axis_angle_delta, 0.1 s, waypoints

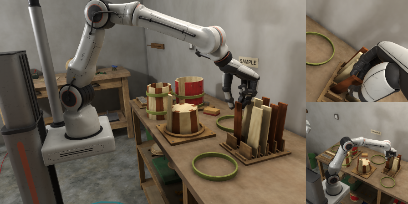R 671 -278 197, 0 0 -100, 100 0 0, 20, tips 21 46 177, 34 88 178, 9 87 178, -14 57 94, -30 56 84. Base. Camera 126 -1004 494, 25 92 -30, 96 -29 -8

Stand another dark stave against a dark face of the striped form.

position: 0.1 0.0 0.0; rotation: -0.21 0.63 -0.75 0.8; gripper: 0.7; thumb: 0.0 0.7 0.0; index: 0.0 -0.6 0.0; middle: 0.0 -0.9 0.0; ring: 0.0 -0.1 -0.1; little: 0.0 0.0 0.0
base: 0.0 0.0 0.0
